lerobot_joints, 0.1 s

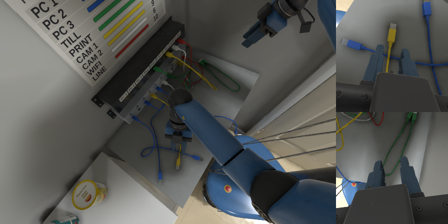R joints 20 -17 140 18 -99 -32, 384 -257 1041, 46 15 -87, 31 -95 0, 28. L joints -20 7 82 -23 -109 129, 407 188 860, -21 47 -86, 92 40 -1, 28. Torso joints 789. Base. Camera 308 269 1464, 34 -29 -90, -81 -57 -13
{"right_j1.pos": 20.4, "right_j2.pos": -17.5, "right_j3.pos": 140.3, "right_j4.pos": 17.6, "right_j5.pos": -98.7, "right_j6.pos": -31.9, "right_grip.pos": 30, "left_j1.pos": -19.6, "left_j2.pos": 6.8, "left_j3.pos": 81.7, "left_j4.pos": -23.2, "left_j5.pos": -109.4, "left_j6.pos": 129.1, "left_grip.pos": 30, "t1.pos": 788.7, "forward.pos": 0.0, "left.pos": 0.0, "turn_left.pos": 0.0}

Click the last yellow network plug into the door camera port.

{"right_j1.pos": 20.4, "right_j2.pos": -17.4, "right_j3.pos": 140.2, "right_j4.pos": 17.6, "right_j5.pos": -98.7, "right_j6.pos": -31.9, "right_grip.pos": 30, "left_j1.pos": -19.1, "left_j2.pos": 6.7, "left_j3.pos": 80.4, "left_j4.pos": -23.2, "left_j5.pos": -108.3, "left_j6.pos": 130.4, "left_grip.pos": 30, "t1.pos": 788.7, "forward.pos": -0.1, "left.pos": 0.0, "turn_left.pos": 0.0}
